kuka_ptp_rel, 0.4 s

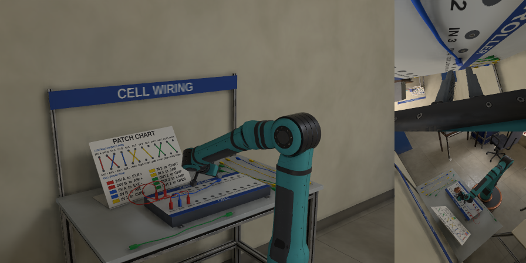R joints -3 -8 124 -62 64 106, 593 -150 82, 24 -79 -57, 95 30 0, 23. Camera -681 878 694, 79 -57 -24, -59 -81 -2

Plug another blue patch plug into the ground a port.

PTP_REL {A1 0.34, A2 0.60, A3 0.66, A4 -0.69, A5 -0.81, A6 1.16}
